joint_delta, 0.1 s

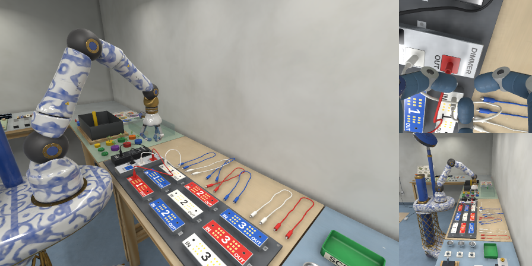R joints -9 24 7 107 -3 50 35, 483 111 128, -1 1 -100, 95 -31 -1, 22, tips 0 -19 133, 16 9 133, -16 10 132. Torso joints 569. Base. Camera 53 -718 538, 62 69 -37, 75 -66 1

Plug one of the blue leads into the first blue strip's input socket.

R500497500494501509499501t500500500i500500500m500500500 B500500500
